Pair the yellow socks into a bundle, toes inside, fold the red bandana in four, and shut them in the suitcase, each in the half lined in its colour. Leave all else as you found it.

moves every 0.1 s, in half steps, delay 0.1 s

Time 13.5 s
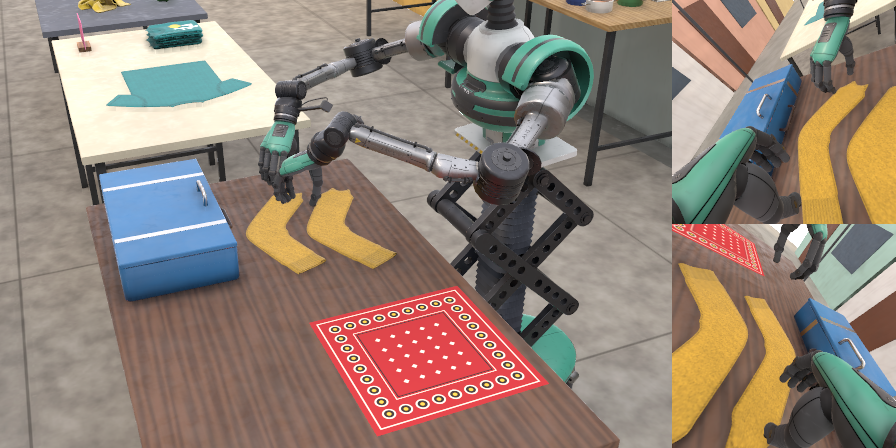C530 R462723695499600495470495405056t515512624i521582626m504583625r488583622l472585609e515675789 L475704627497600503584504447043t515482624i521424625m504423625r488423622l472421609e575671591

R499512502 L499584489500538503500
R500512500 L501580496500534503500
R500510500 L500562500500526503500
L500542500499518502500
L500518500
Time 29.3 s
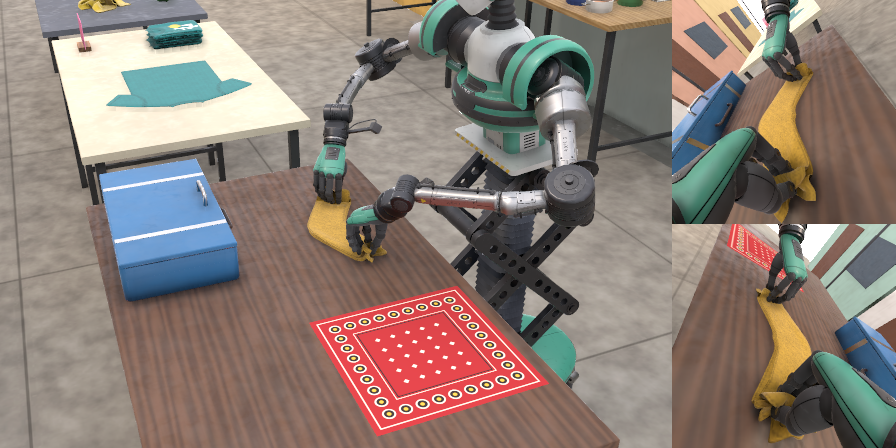C530 R495737692499600494481494402000t515534625i521549625m503548625r488547621l473549609e524679798 L512737632494600505570507429002t514467625i521451625m504450625r487453622l473451609e607680584

R498460487503488500500
R497438479503484500500
R498422466503478500500
R498426453503476500500
R497438436503476500500
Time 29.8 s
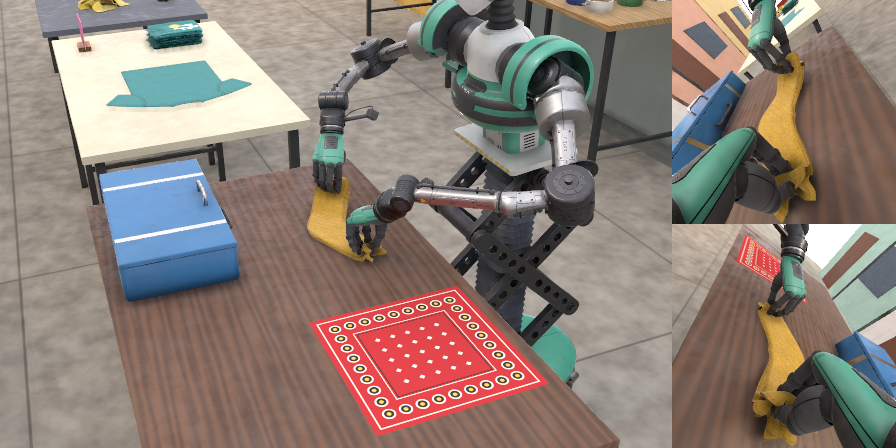C530 R495724687499600496495496400000t516534625i521549625m503548625r488547621l473549609e518678791 L512737632494600505570507429002t514467625i521451625m504450625r487453621l473451609e607680584

R496454425503478500500
R495476417503478500500
R495498414503476500500
R494524415503476500500
R495544424503478500500
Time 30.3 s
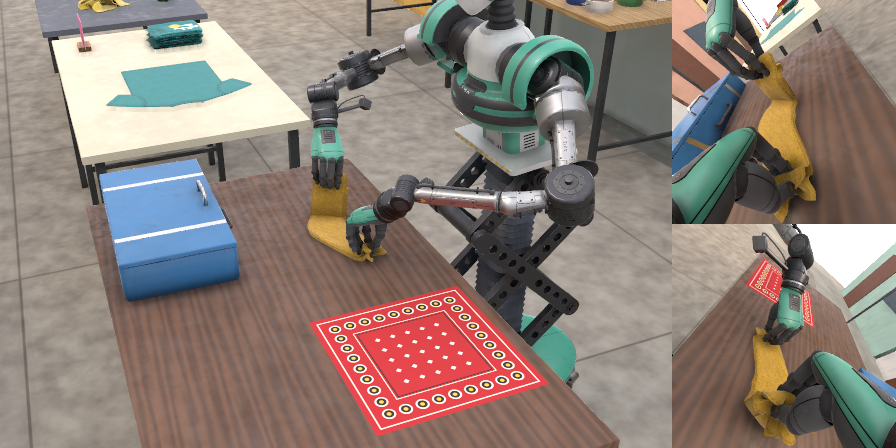C530 R494716670500600498512498401000t516535625i521549625m503548625r488547621l473549609e510680774 L512737632494600505570507429002t514467625i521451625m504450625r487453621l473451609e607680584

R496560438503478500500
R497566455502480501500e500512445
R497556473502484501500
R498538487500490500500
R500520494
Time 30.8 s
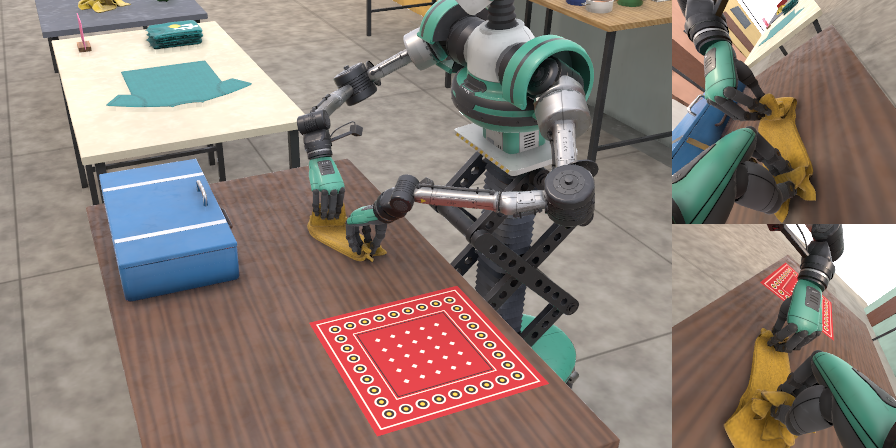C530 R493730656500600501531501405000t516535625i521549625m503548625r488547621l473549609e509683756 L512737632494600505570507429002t514467625i521451625m504450625r487453621l473451609e607680584

R498508499
R497502500499500502500
hold
hold
Rt503531486i498484492m502494496r500502501l499502500
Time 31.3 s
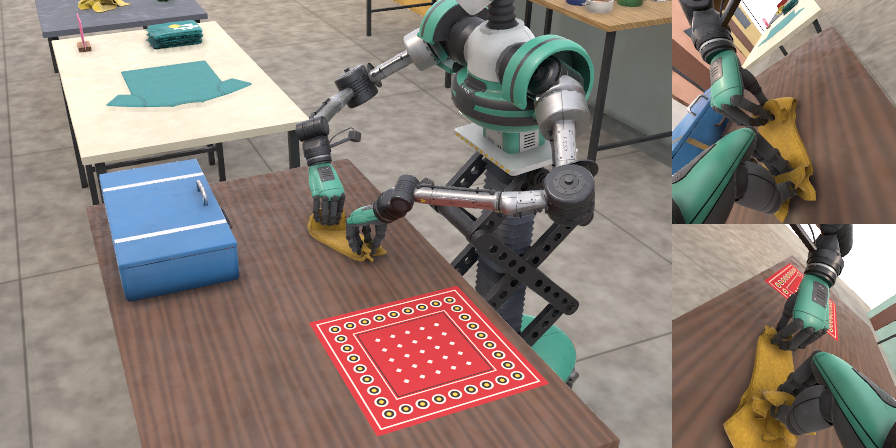C530 R493732655500600500532500405000t516535625i521549625m503548625r488547621l473549609e509684756 L512737632494600505570507429002t514467625i521451625m504450625r487453621l473451609e607680584

Rt501515494i500499498m501506499r499511501l497511501
Rt499495499i500515501m500516501r499523502l498518501
Rt498487500i500519500m500521501r500517500l500519500
Rt498482501i499517500m500517500r501509499
Rt499489500i499511499r501506499l501507499
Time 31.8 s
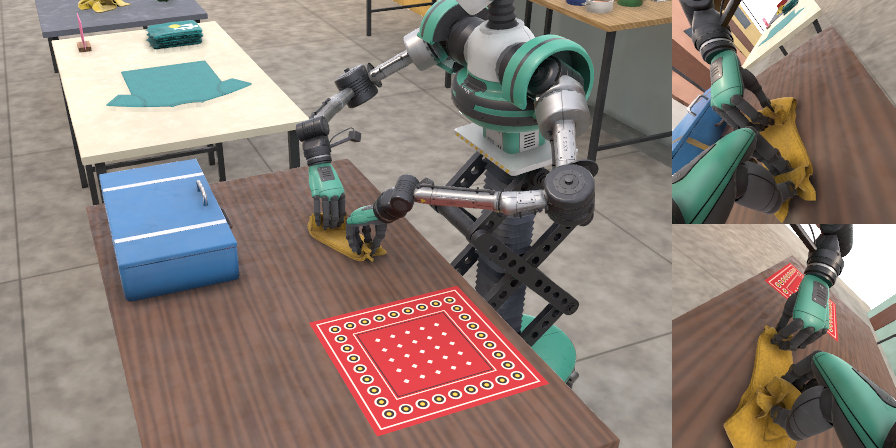C530 R493732655500600500532500405021t515529624i522564626m504566626r487567623l471567610e509684756 L512737632494600505570507429002t514467625i521451625m504450625r487453621l473451609e607680584

Rt500496500i499504500m500503500l501505499
Ri500501500r500504500
Rt500501500
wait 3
R500496500 L500508500
R499488502 L500504500
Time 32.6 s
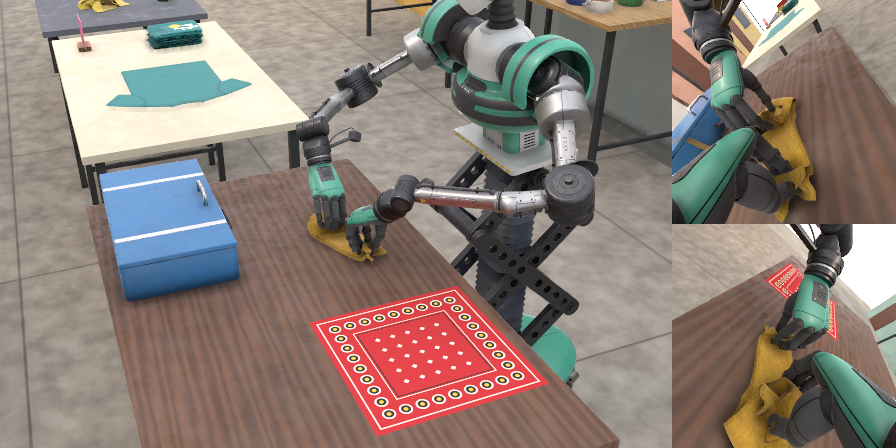C530 R493732655500600500532500405034t515523624i521571625m504571626r488571622l472574609e509684756 L512737632494600505570507429002t514467625i521451625m504450625r487453621l473451609e607680584

R495470509500502500500 L497490503
R493450518500504500500 L495466506498502499500
R491440529500510500500 L491442513498504499500
R487440542500518500500 L487426521498506499500
R483450554500528500500 L479422530498508499500
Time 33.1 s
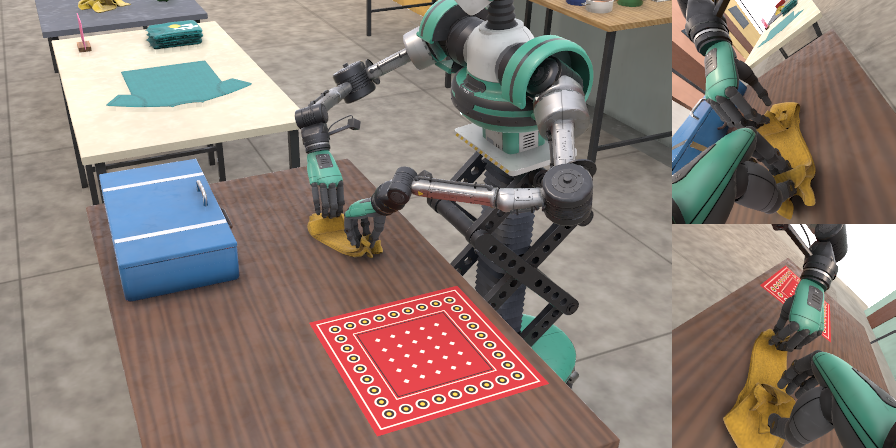C530 R492722659500600500528500404034t515523624i521571625m504571626r488571622l472574609e507680762 L511729634495600504568506427001t515466625i521450625m504450625r487453621l473451609e605678583

R480458562500536500500 L470426540497508497500
R476464564500540500500 L463440552498506496500
R473466564500540500500 L456454560498506496500
R465468562500540500500 L454472566498508499500
R456474557500540500500 L451486569498508499500
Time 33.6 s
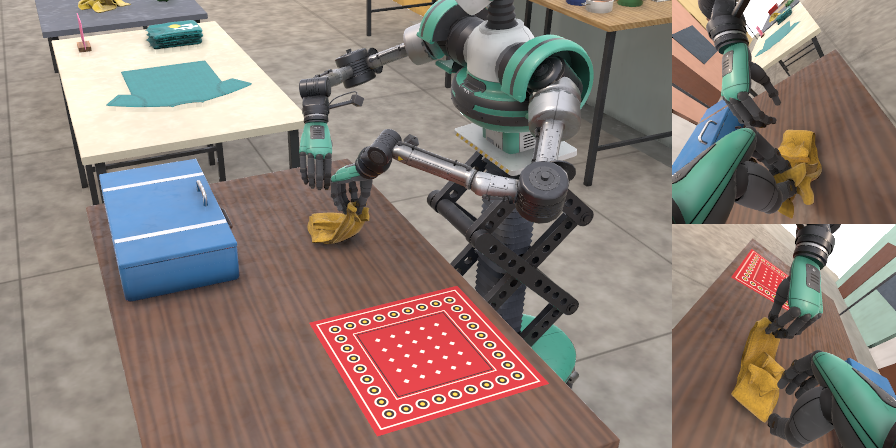C530 R487712673500600500500500400034t515523624i521571625m504571626r488571622l472574609e509677776 L503715644498600503565504424001t515466625i521450625m504450625r487453621l473451609e592679587

R446476554500540500500 L450504570498506499500
R441478552500540500500 L450520570498506499500
R439478553500540500500e507476532 L455538564498506499500
R440478551500540500500 L462552557497506500500
R438476550500540500500 L470556543497506500500
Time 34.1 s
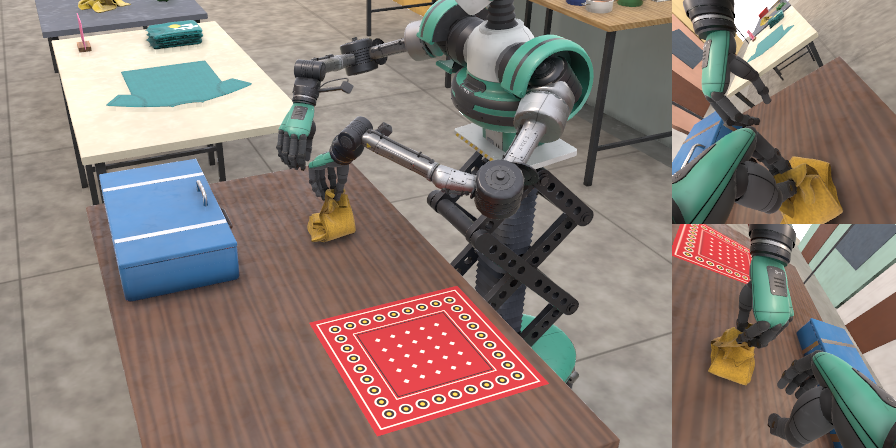C530 R472706688500600500463500407034t515523624i521571625m504571626r488571622l472574609e512671788 L490718662500600501560501420001t515466625i521450625m504450625r487453621l473451609e572684600

R438476550500540500500 L479554530498506499500
R440478551500540500500 L488542516
R440478551500540503500 L496526507
R440478551500540503500 L499510502
R444478547500538500500
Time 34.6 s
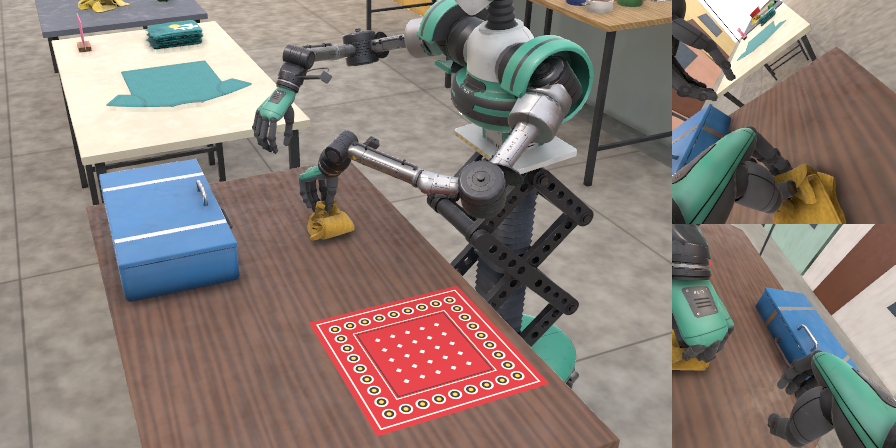C530 R457700701500600500433500425034t515523624i521571625m504571626r488571622l472574609e514668792 L486728668501600500557500418001t515466625i521450626m504450625r487453621l473451609e569687605

R452482540500532500500
R465486528500522500500
R480494517502514501500
hold
hold
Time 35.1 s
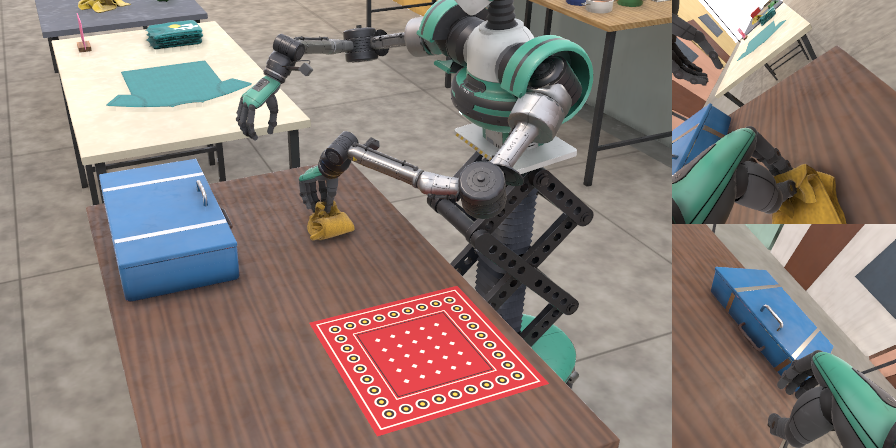C530 R447697709500600500419500441034t515523624i521571625m504571626r488571622l472574609e513666792 L486728668501600500557500418001t515466625i521450626m504450625r487453621l473451609e569687605

hold
hold
R500500500 L498494499500498500500
L495488496500492500500
L489482488499486502500
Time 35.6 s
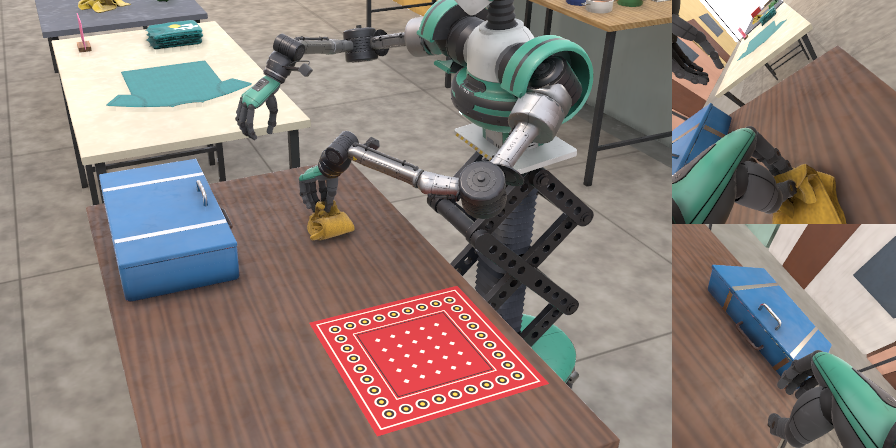C530 R447697709500600500419500441034t515523624i521571625m504571626r488571622l472574609e513666792 L486727667501600500559500419001t515466625i521450626m504450625r487453621l473451609e569686605

L483484483499480502500e498488490
L482494481499478502500
L483510483500478500500
L491518489500482500500
L495518493500488500500
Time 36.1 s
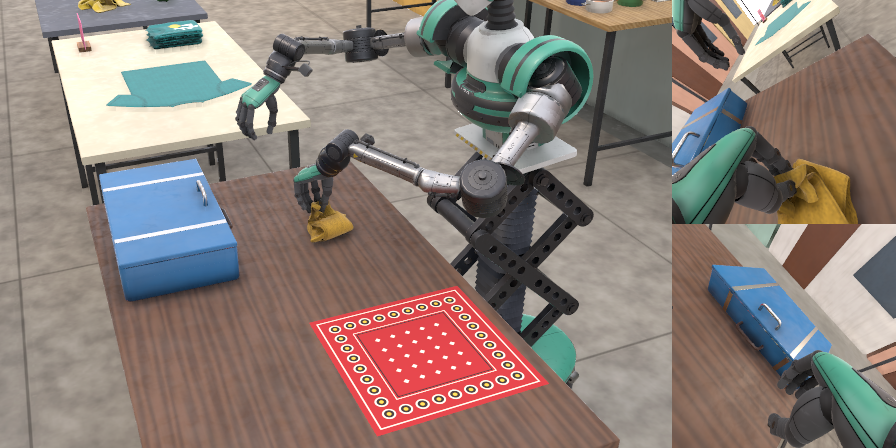C530 R447697709500600500419500441034t515523624i521571625m504571626r488571622l472574609e513666792 L482727663500600500571500429001t515466624i521450625m504450625r487453621l473451609e570685603

hold
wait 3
Lt504467486i498518491m500507496r500499500l499499500
Lt502484494i500503498m500494500r499487502l497490503
Lt500512501i500478502m500476502r499470502l497472503
Lt500527500i500465500m500466501r498461501l501466500
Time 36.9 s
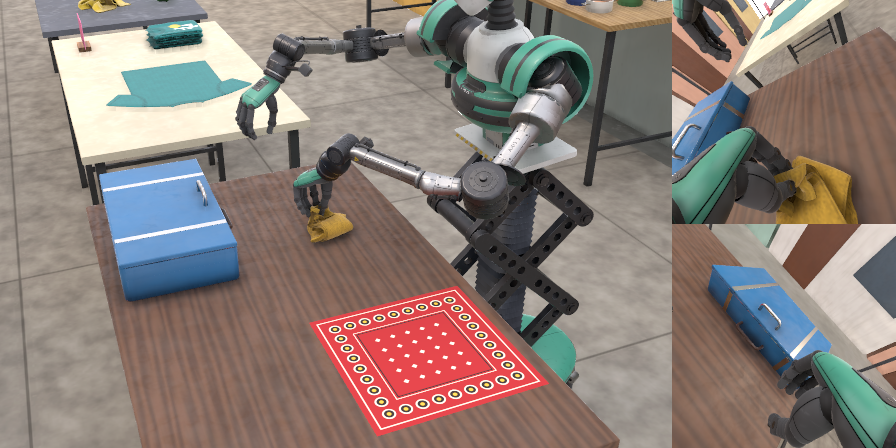C530 R447697709500600500419500441034t515523624i521571625m504571626r488571622l472574609e513666792 L482728663500600500573500432003t515464624i522448626m504446625r487446623l470445611e570686603

Lt501533500i499467499m500472500r501474499l502473497
Lt500521500i499481498m500484499
Lt500507499m500495499r502497498l501493498
Li500499500
Lt500499500
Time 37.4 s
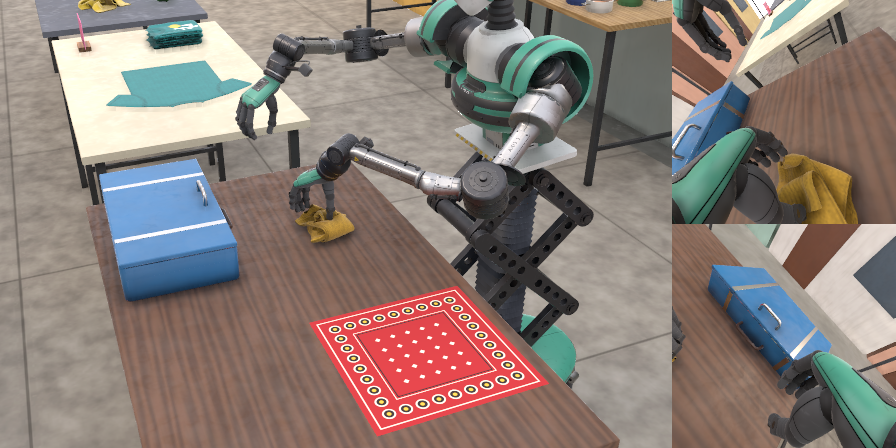C530 R447697709500600500419500441034t515523624i521571625m504571626r488571622l472574609e513666792 L482728663500600500573500432066t515494624i521413625m504413625r488414622l472412609e570686603

Lr500499500
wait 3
L499494502
L496484505500498500500
L493468508500496503500
L495456506500494506500
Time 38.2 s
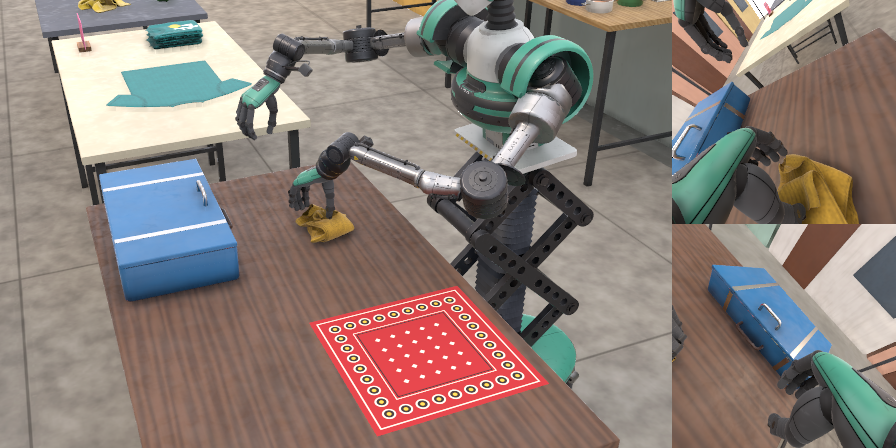C530 R447697709500600500419500441034t515523624i521571625m504571626r488571622l472574609e513666792 L482727663500600500574500432065t515493625i521413626m504414625r488413622l472411609e570686603

L503448500502486510500
L511448491504480517500
L519450484504472522500
L521454479505470525500
L515456476505468525500
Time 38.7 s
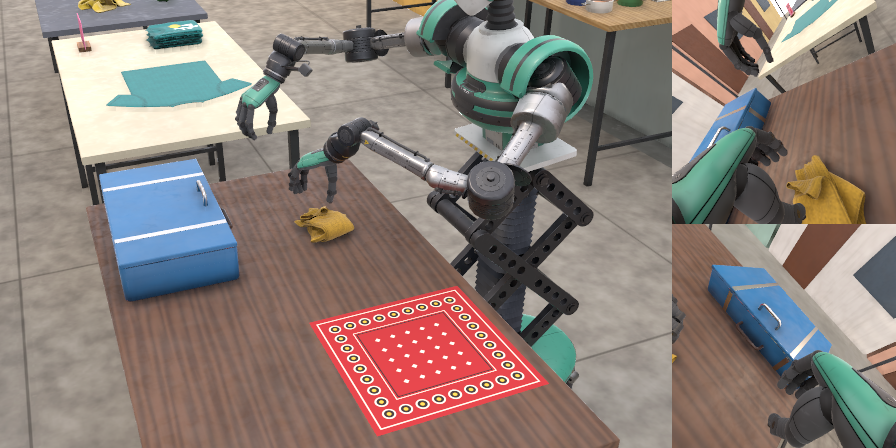C530 R447697709500600500419500441034t515523624i521571625m504571626r488571622l472574609e513666792 L483714662486599501583512445065t515493625i521413626m504414625r488413622l472411609e576685598

L509460471506468524500
L498464466507468525500
R501500496 L493466462506468526500
R505500485499504502500 L490468460505466525500
R509500468496506505500 L490468460505466525500
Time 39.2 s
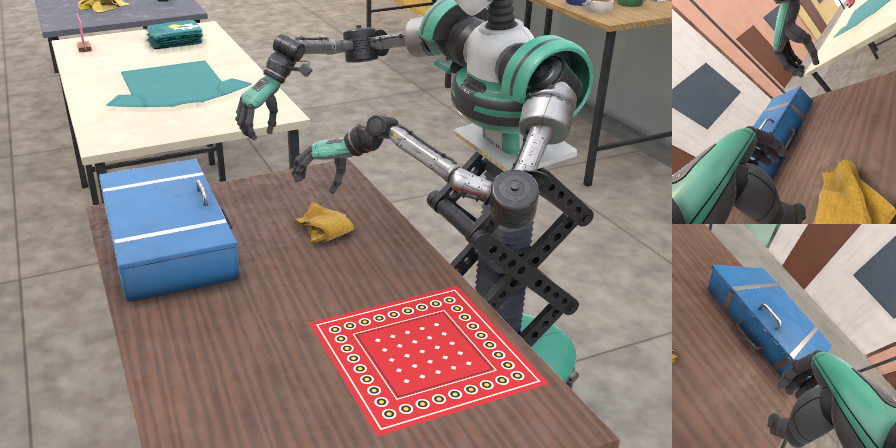C530 R448697708500600500419500441034t515523624i521571625m504571626r488571622l472574609e513667791 L483704654464593499589534470065t515493625i521413626m504414625r488413622l472411609e586688595

R515500446495512509500 L489470458505468525500
R519500429495514512500e482512463 L489468458505468525500
R521500418494518513500e480514453 L487468460505468525500
R522502413494518513500 L489470461505466525500
R525502413492518512500 L489468461503466527500
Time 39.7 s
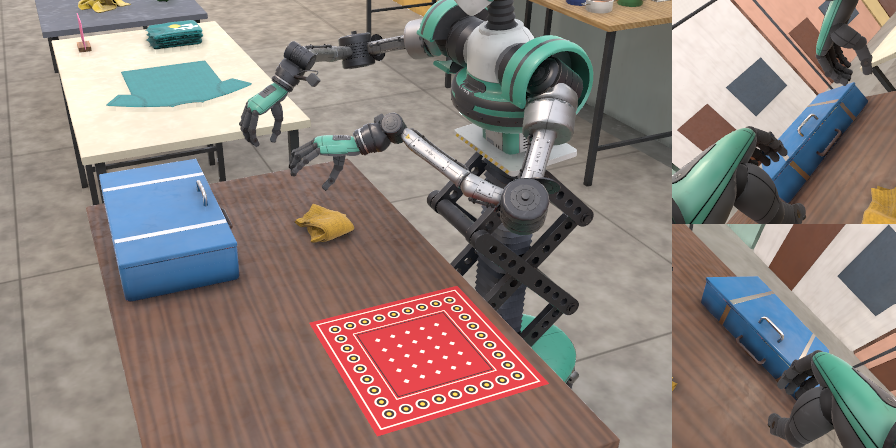C530 R451697693491600496413491451034t515523624i521571625m504571626r488571622l472574609e509670782 L479696644446584491584554497065t515493625i521413626m504413625r488413622l472411609e590694597

R524502415492518512500 L487468463503468527500e501522520
R523500419494518513500 L487468463505470525500e499520520
R520502425494516513500 L489474467504472522500e496518520
R516500442495512509500 L493482475504478517500
R510500464496506505500 L495488485501486511500
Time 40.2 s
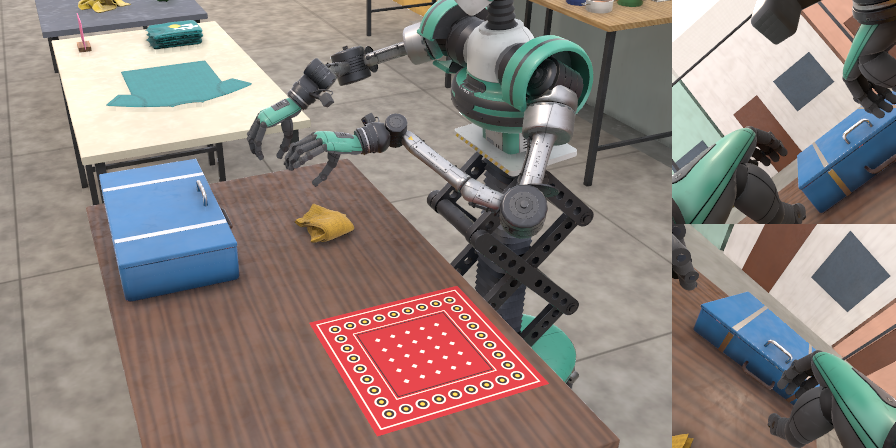C530 R456697674482598493409481464034t515523624i521571625m504571626r488571622l472574609e506674768 L476689635435573480571568518065t515493625i521413626m504413625r488413622l472411609e590698601

R505498485497502503500 L498494493
L498496499499498502500
hold
hold
hold
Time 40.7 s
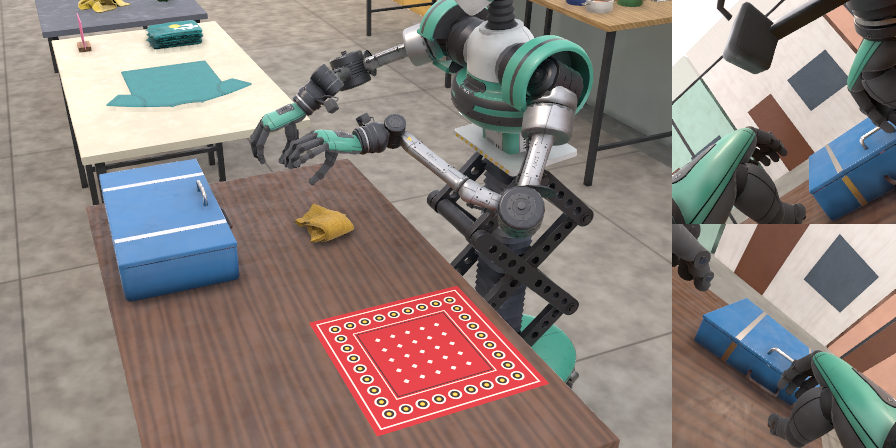C530 R457697669479597492408478467034t515523624i521571625m504571626r488571622l472574609e505675764 L475687633432570476566572523065t515493625i521413626m504413625r488413622l472411609e590699603

B504500500
B511500500
B520499500
B524499500
L494506498 B522499500
R497502500 B513500500
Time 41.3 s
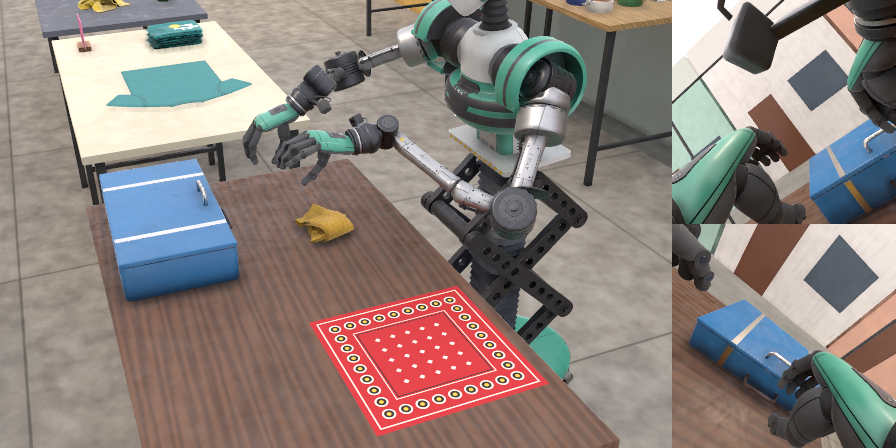C530 R450698667479597492408478467034t515523624i521571625m504571626r488571622l472574609e497675761 L468687630432570476566572523065t515493625i521413626m504413625r488413622l472411609e582699600

hold
B500500500
B501500500
B503500500
B504500500
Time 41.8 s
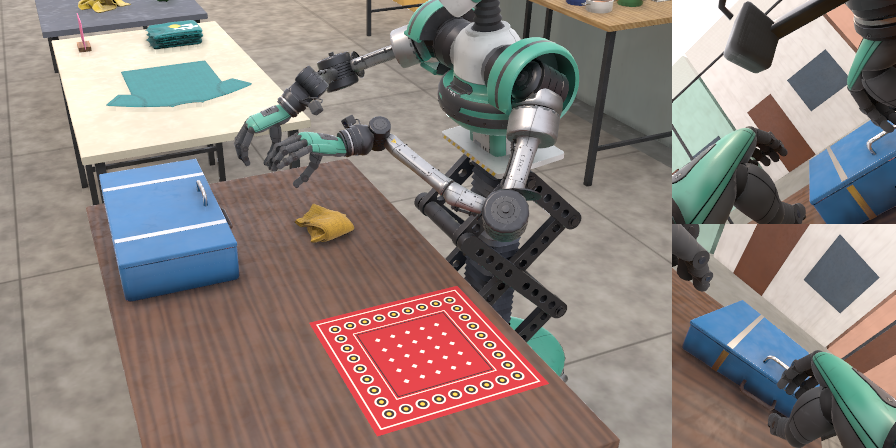C530 R449697666479597491408477467034t515523624i521571625m504571626r488571622l472574609e496675761 L467686630432569476565572523065t515493625i521413626m504413625r488413622l472411609e580699600

B506500500
B506499500
B507499500
B507500500
B509500500
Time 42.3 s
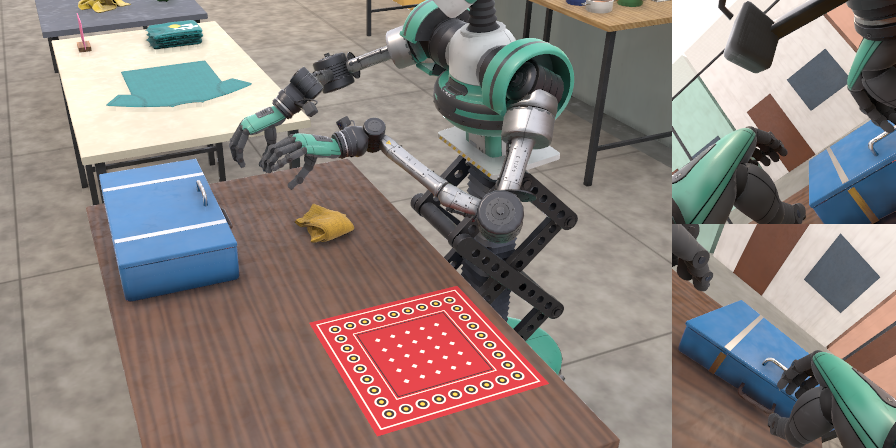C530 R445697665479597492408478467034t515523624i521571625m504571626r488571622l472574609e493675760 L464687629432570476566572523065t515493625i521413626m504413625r488413622l472411609e578699599

B509500500
B510499500
B510500500
B511500500
B511500500
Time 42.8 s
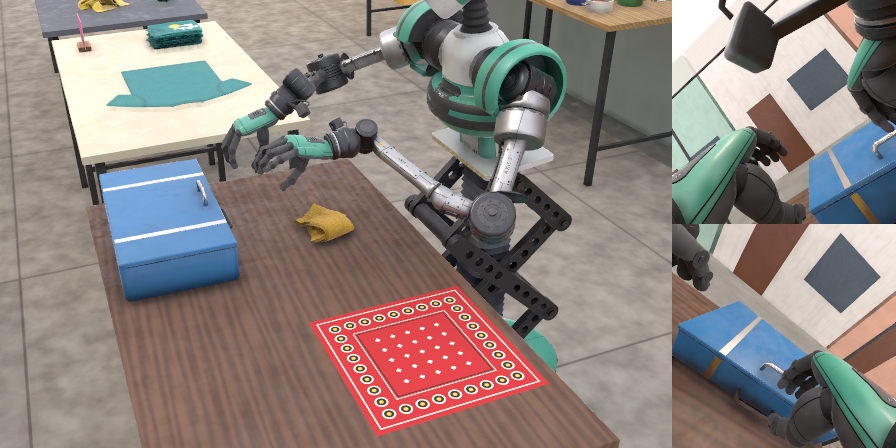C530 R441697664479597492408478467034t515523624i521571625m504571626r488571622l472574609e489675758 L459687627432570476566572523065t515493625i521413626m504413625r488413622l472411609e574699597

B511499500
B511499500
B512500500
B512500500
B512500500
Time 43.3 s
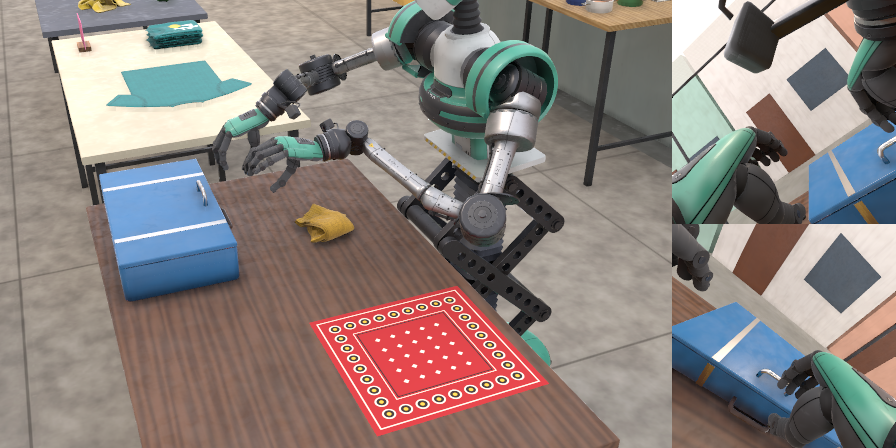C530 R435697662479597492408478467034t515523624i521571625m504571626r488571622l472574609e483675756 L453687625432570476566572523065t515493625i521413626m504413625r488413622l472411609e567699595

B512499500
B512500500
B511499500
B510500500
B510499500
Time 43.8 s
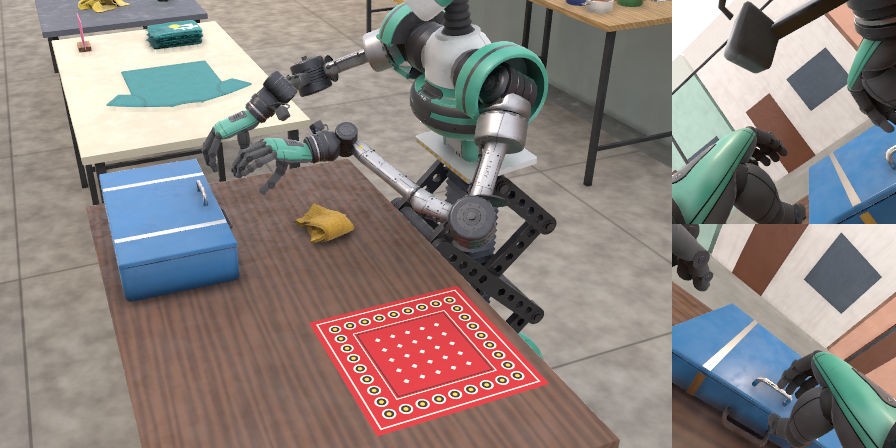C530 R430698660479597492408478467034t515523624i521571625m504571626r488571622l472574609e477675754 L448687623432570476566572523065t515493625i521413626m504413625r488413622l472411609e562699593

B509500500
B509500500
B508500500
B508500500
B506499500
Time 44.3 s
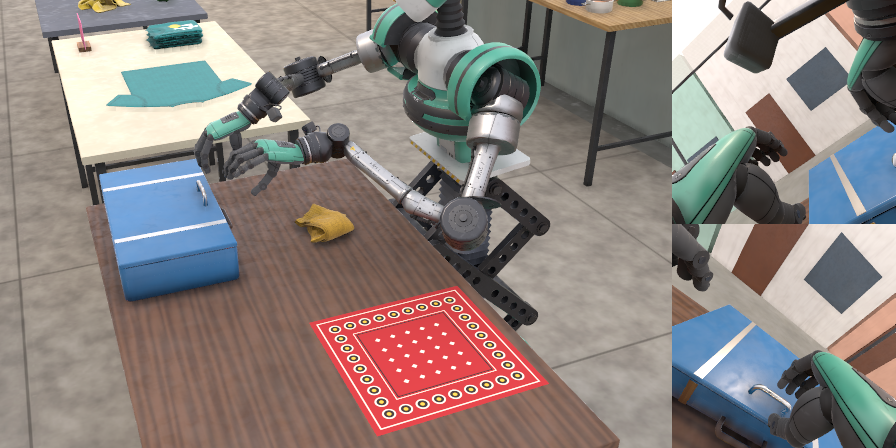C530 R425698658479597492408478467034t515523624i521571625m504571626r488571622l472574609e473675753 L443687622432570476566572523065t515493625i521413626m504413625r488413622l472411609e558699592

B506500500
B504500500
B504500500
hold
B502500500
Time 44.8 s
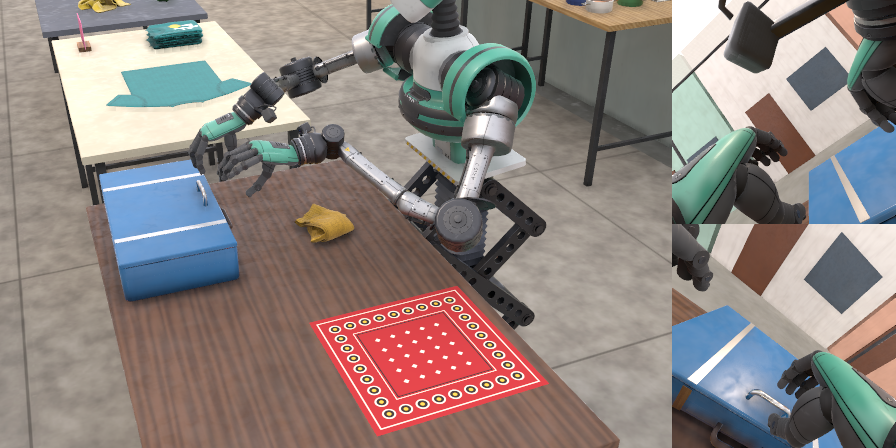C530 R423698657479597492408478467034t515523624i521571625m504571626r488571622l472574609e471675752 L441687621432570476566572523065t515493625i521413626m504413625r488413622l472411609e556699591

hold
hold
hold
hold
hold
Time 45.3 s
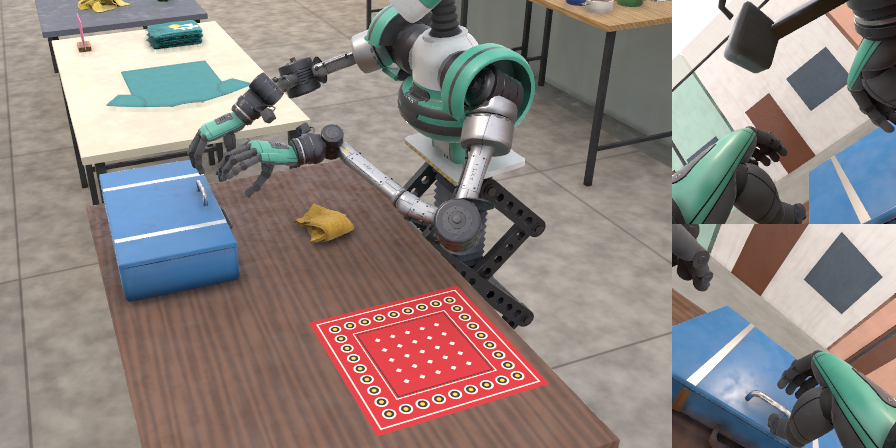C530 R423697657479597492408478467034t515523624i521571625m504571626r488571622l472574609e471675752 L441687621432570476566572523065t515493625i521413626m504413625r488413622l472411609e555699591

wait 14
R500500500
R494506500 L494500498
R486514501 L487498497
R477528502 L483498496
R472540502502500501500 L483500496
R476548500
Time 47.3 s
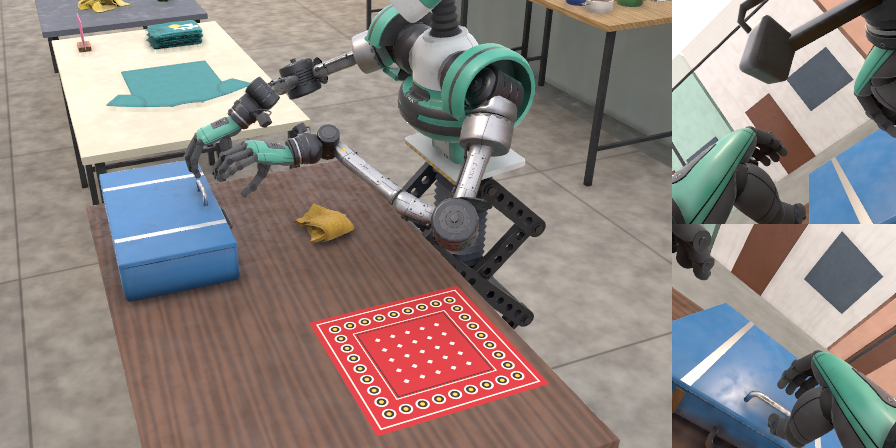C530 R419702658479597492408478467034t515523624i521571625m504571626r488571622l472574609e472677752 L438687620432570476566572523065t515493625i521413626m504413625r488413622l472411609e554699592

R482548500
R489536498 L501498498
R494526498
hold
hold
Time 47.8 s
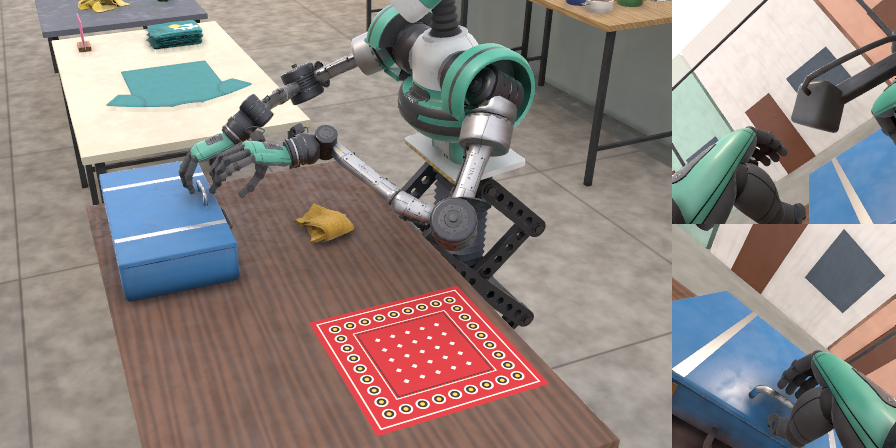C530 R416711657479597493408478467034t515523624i521571625m504571626r488571622l472574609e473680751 L438687620432570476566572523065t515493625i521413626m504413625r488413622l472411609e553699592

hold
R500500500
hold
Rt500504501i500495500m500494500r500495500l500494500
hold
Rt500504500i500495500m500494500r500494500
Rt500506500i500495500m500494500r500494500l500495500
Rt500506500i500495500m500494500r500494500l500495500
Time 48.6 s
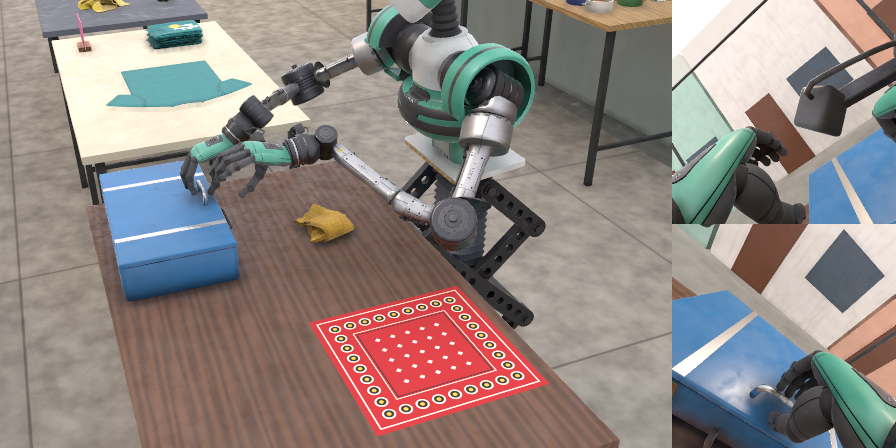C530 R416711657479597492408477467024t515527625i521566625m504565626r488566622l472568609e473680751 L438687620432570476566572523065t515493625i521413626m504413625r488413622l472411609e553699592

Rt500505500i500495500m500494500r500494500l500495500
Rt500505500i500494500m500494500r500494500l500495500
Rt500506500i500494500m500494500r500494500l500495500
Ri500494500m500494500r500499500l501495500
Rt500506500i500494500m500499499r500500499l501495500
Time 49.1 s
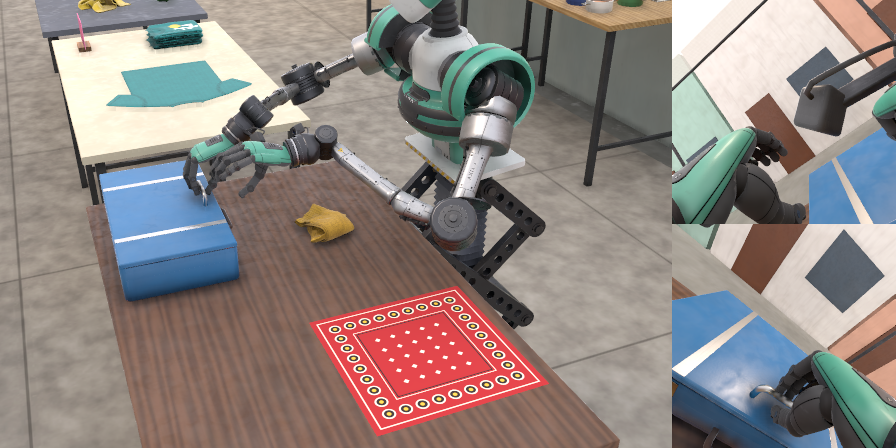C530 R416711657479597492408477467009t515534625i521558626m504557626r487558622l472560609e473680751 L438687620432570476566572523065t515493625i521413626m504413625r488413622l472411609e553699592

Rt500506500i500494500l500495500
Rt500503499i500497499m500498498r500499499l500495500
Rt501508497i499494497m500494498l500494500
Rt502515494i499489495m501492498r500498499
Rt502520492i499487495m501491497r500497499
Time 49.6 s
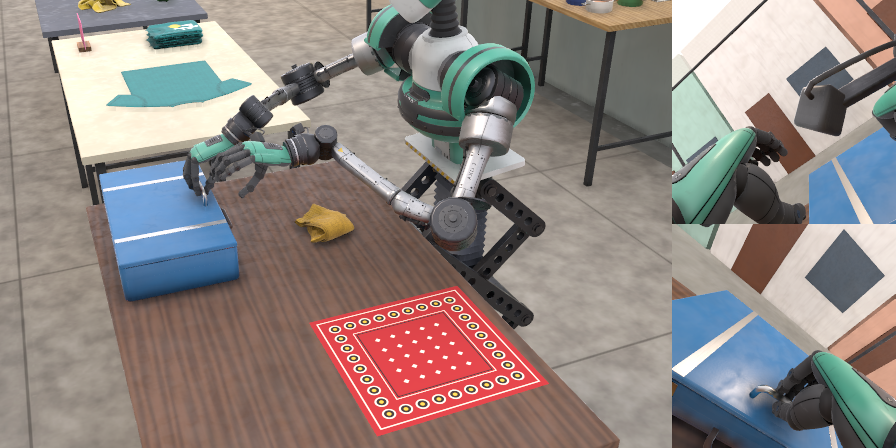C530 R416711657479597492408477467002t515539625i521555626m504556626r487559622l472553609e473680751 L438687620432570476566572523065t515493625i521413626m504413625r488413622l472411609e553699592

hold
hold
Ri499488495r501497499l501499500
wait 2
R500486500501502496500
R496472499504502490500
R490450496506502481500
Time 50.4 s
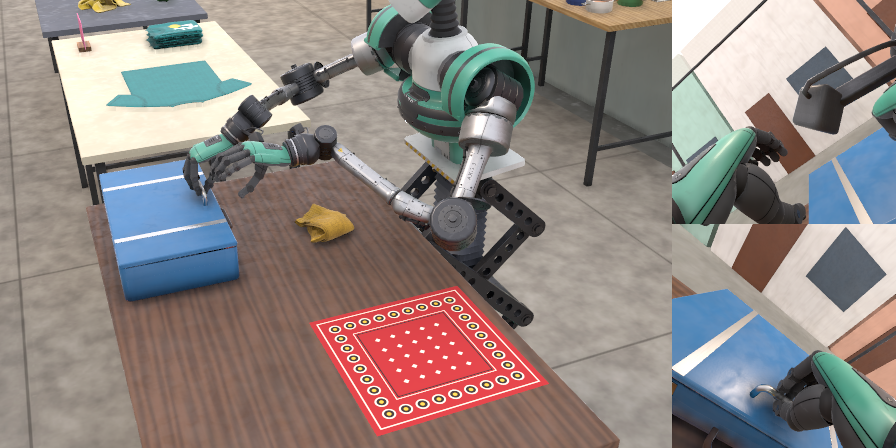C530 R416710657480598494408479467000t515540624i521554626m504553626r488558621l472550610e473679751 L437687620432570476566572523065t515493625i521413626m504413625r488413622l472411609e553699592

R484434494507502474500e477454462
R475420492508502470500 L500500500
R469418489510500467500 L496502499
R471426491511500469500 L485506495
R475440492508500475500 L471512491
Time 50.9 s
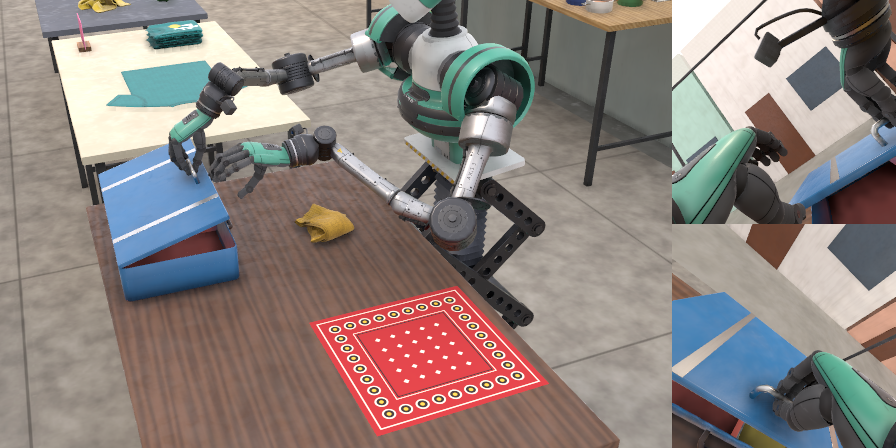C530 R410695655504600502406505467000t515540624i521554626m504553626r488558621l472551610e468668740 L437687619433570476566572523065t515493625i521413626m504413625r488413622l472411609e553699592

R485460495505502485500 L456518486
R494476498501502493500 L448520484
L452512485502500501500
Rm500494497r500498499l502497499 L461500487
R504492501 L477492490e482488500
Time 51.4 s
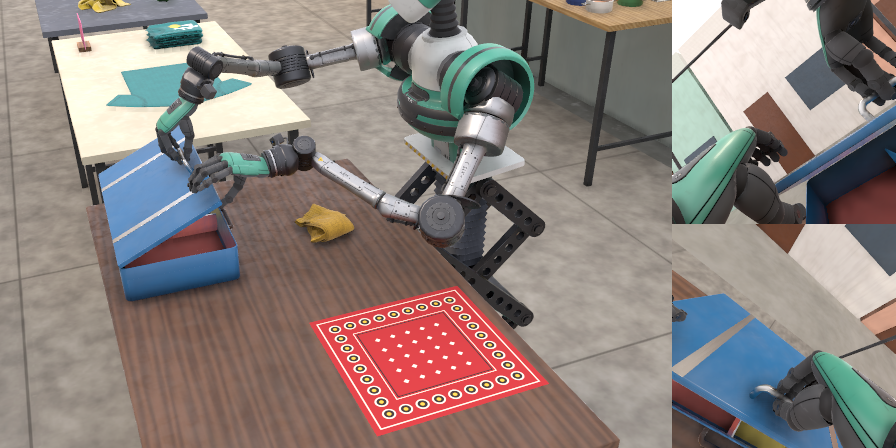C530 R407689654514599505407515467000t515541624i521554626m504553626r488558621l472551610e466661730 L425691616433570476566571523065t515493625i521413626m504413625r488413622l472411609e548699595

L488490495
hold
L502496501
hold
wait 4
L507496501
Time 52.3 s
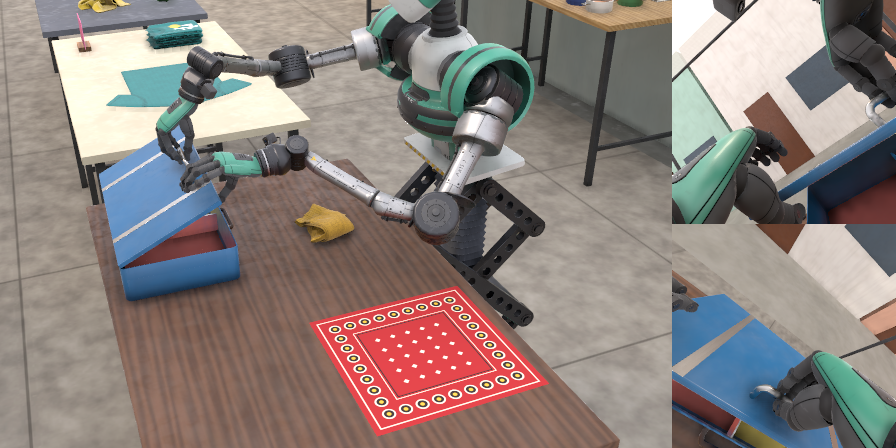C530 R408689654514599505407515467000t515541624i521554626m504553626r488558621l472551610e466661731 L422690615432570476566572524065t515493625i521413626m504413625r488413622l472411609e545697595

hold
hold
hold
R503498500500500500500
hold
hold
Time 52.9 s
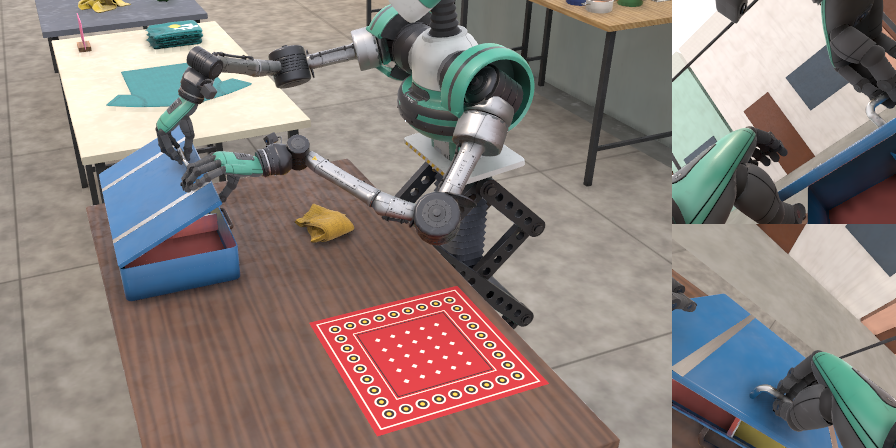C530 R408689654514599505407515466000t515541624i521554626m504553626r488558621l472550610e466660730 L423690615432570476566572524065t515493625i521413626m504413625r488413622l472411609e545697595

Rt502517493r500498500l503497498
R502498501500500500500
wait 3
Rt501516494m500495498r500497499l503498499
Rt500508497i499494498m500498499r500499500l501499500
Rt500499500i500501500m501500500r500501500l500501500
Rm500501500
Rt500499500i500501500m500502500r500502500l499502500
Rt500498500i500502500r500503500l500503500
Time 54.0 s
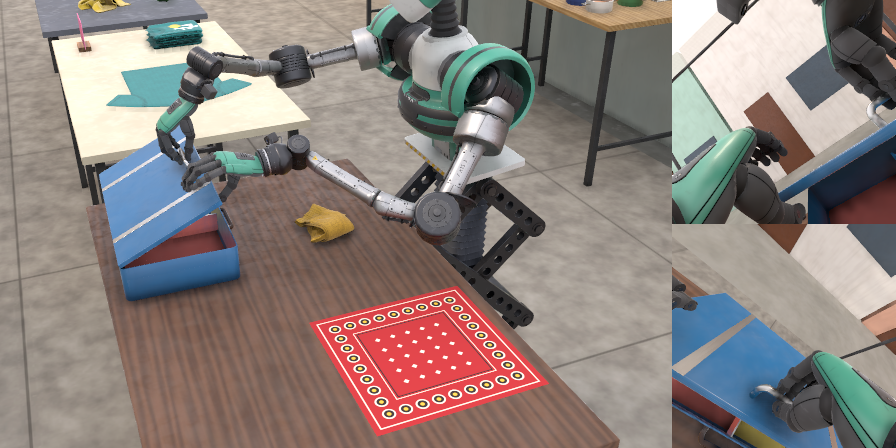C530 R408689654514599506407515466002t515539624i521556626m504555626r487559622l472551609e466660730 L423690615432570476566572524065t515493625i521413626m504413625r488413622l472411609e545697595

Rt500497499i500503499m500503499r500504500
Rt500491500i500509499m500512500r500508500l501513500
Rt500486500i500513499m500519500r500509500l499516500
Rt500484500i500514500m500514498r500510500l500516500
Rt500490500m500507499r500508500l500510500
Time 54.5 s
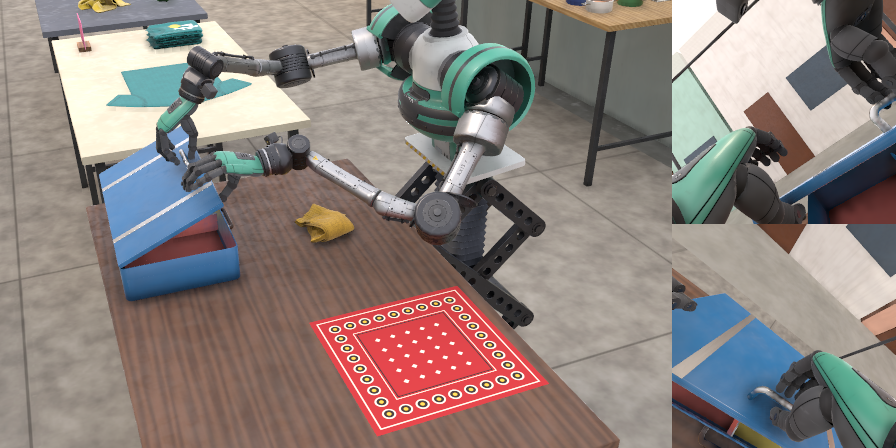C530 R408689655514599505407515466026t515528624i521567625m504570626r487568622l471566609e466660730 L423690615432570476566572524065t515493625i521413626m504413625r488413622l472411609e545697595

Rr500504500l501508500
Ri500501500 Lt500499500
hold
hold
hold
R500482500499502502500t500496500i500504500m500504500r500503500l500504500
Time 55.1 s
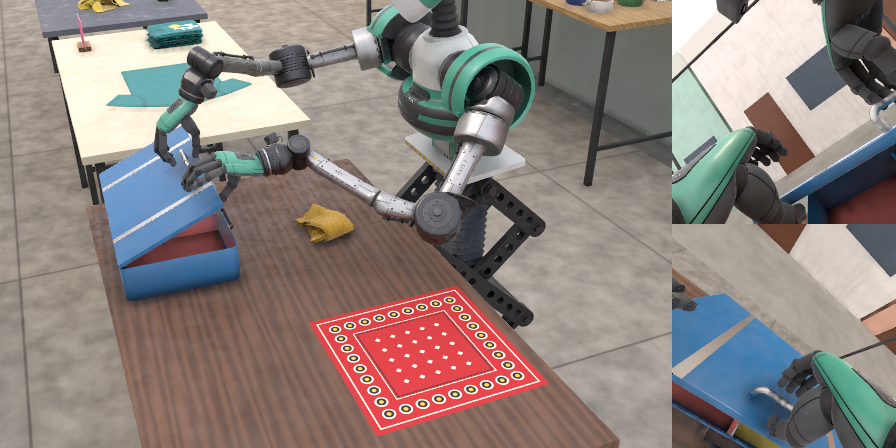C530 R408689655514599505407515466038t515520624i521573625m504573625r487574622l472576609e466660730 L423690615432570476566572524065t515493625i521413626m504413625r488413622l472411609e545697595

R502462501t500491500i500509500m500509500r500509500l500510500
R507442514497502503500t500486500i500514500m500514500r500513500l500514500
R516440530497500503500t500483500i500516500m500516500r500515500l500515498 L500498500
R532450557496500507500r500512500 L493492499
R550466580498500509500 L484480497500500497500
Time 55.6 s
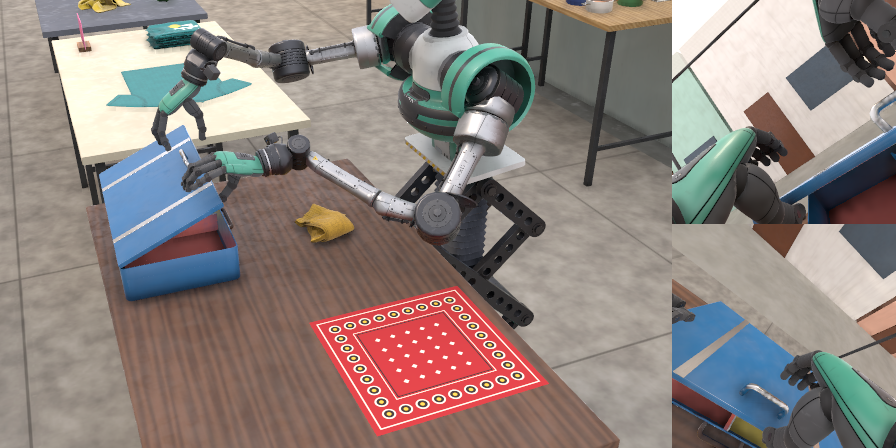C530 R409678658512599503406512467070t515505624i521590625m504590625r487589622l472592608e466658733 L423690615432570476566572524065t515494624i521413626m504413625r488413622l472411609e545697595

R561478595496502510500 L467460490501500496500t500498500
R564482598496502510500 L451442484501500493500
R562486593496500510500e523514608 L433432476501500493500t501497500
R556488583496500507500e525506596 L423430473t501497500
R540490561499500504500 L414436471
